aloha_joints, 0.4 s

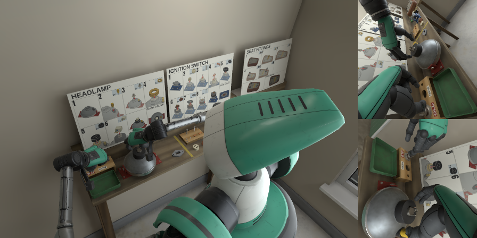R joints 79 30 -76 112 37 -88 35, 511 -28 127, 22 -35 -91, 83 55 -1, 61, tips 14 8 125, 24 84 126, 7 85 126, -10 42 57, -22 41 51. L joints 58 50 -44 98 92 -67 -69, 553 159 128, 42 -7 -90, 8 100 -4, 18, tips 15 -24 124, 15 -70 126, 7 -43 74, -10 -40 66, -22 -39 59. Torso joints 253. Base. Camera -73 428 901, 49 -60 -63, -75 -66 5
[1.017, 0.877, -0.765, 1.709, 1.600, -1.178, -1.209, 0.19, 0.015, -0.024, 0.124, 0.015, -0.070, 0.126, 0.007, -0.043, 0.074, -0.010, -0.040, 0.066, -0.022, -0.039, 0.059, 1.380, 0.522, -1.322, 1.962, 0.641, -1.530, 0.604, 0.64, 0.014, 0.008, 0.125, 0.024, 0.084, 0.126, 0.007, 0.085, 0.126, -0.010, 0.042, 0.057, -0.022, 0.041, 0.051, 0.253, 0.000, 0.000, 0.000]

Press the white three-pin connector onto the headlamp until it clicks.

[1.015, 0.877, -0.765, 1.709, 1.600, -1.176, -1.210, 0.18, 0.015, -0.023, 0.124, 0.015, -0.070, 0.125, 0.007, -0.043, 0.073, -0.010, -0.040, 0.066, -0.022, -0.040, 0.059, 1.367, 0.837, -1.235, 2.198, 0.756, -1.505, 0.561, 0.68, 0.015, 0.007, 0.124, 0.024, 0.087, 0.126, 0.007, 0.087, 0.126, -0.010, 0.041, 0.062, -0.022, 0.040, 0.057, 0.254, 0.000, 0.000, 0.000]
